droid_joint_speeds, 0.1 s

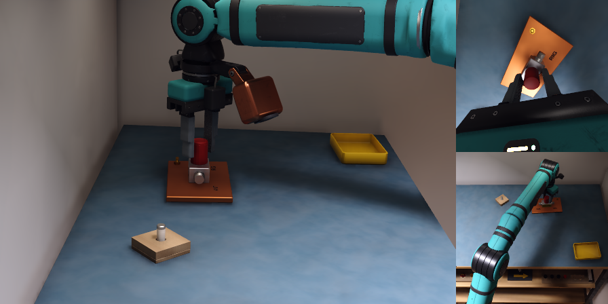R joints 31 37 57 0 86 -162, 874 -489 867, 0 0 -100, -76 -65 -1, 40. Camera 949 760 1278, -10 -94 -32, -100 9 4

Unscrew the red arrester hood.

[0.00, 0.01, -0.01, 0.00, 0.00, 2.05, 0.64]
